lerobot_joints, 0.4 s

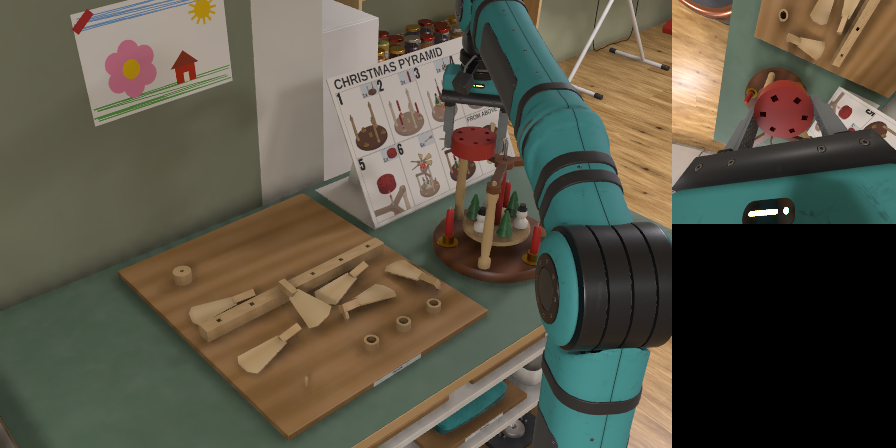R joints 55 -1 85 0 96 19, 393 -471 263, 0 1 -100, 96 28 0, 70. Camera -6 620 848, 43 -72 -55, -86 -52 0
{"j1.pos": 55.0, "j2.pos": -1.0, "j3.pos": 84.8, "j4.pos": 0.3, "j5.pos": 96.4, "j6.pos": 18.6, "grip.pos": 63}

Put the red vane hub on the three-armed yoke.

{"j1.pos": 61.3, "j2.pos": 7.1, "j3.pos": 72.6, "j4.pos": -0.1, "j5.pos": 100.7, "j6.pos": 0.6, "grip.pos": 55}
